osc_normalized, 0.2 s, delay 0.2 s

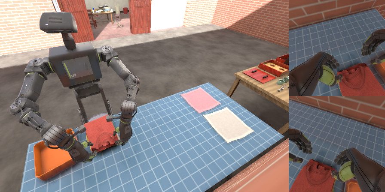R 606 -56 926, -45 41 -79, 87 1 -49, 27, tips 15 26 124, 21 68 125, 4 68 125, -12 68 122, -28 70 109. L 600 76 923, -44 -42 -79, -87 -2 50, 27, tips 15 -26 124, 21 -68 125, 4 -68 125, -12 -68 122, -28 -70 109. Base. Camera 1019 42 1607, -65 33 -68, 45 89 0

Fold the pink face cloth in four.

[-0.081, -0.015, -0.003, -0.114, -0.154, 0.036, 0.07, 0.000, 0.000, 0.000, 0.000, 0.000, 0.000, 0.000, 0.000, 0.000, 0.000, 0.000, 0.000, 0.000, 0.006, 0.001, -0.081, 0.025, -0.007, 0.115, -0.138, -0.061, 0.07, 0.000, 0.000, 0.000, 0.000, 0.000, 0.000, 0.000, 0.000, 0.000, 0.000, 0.000, 0.000, 0.000, 0.000, 0.000, 0.000, 0.000, 0.000]
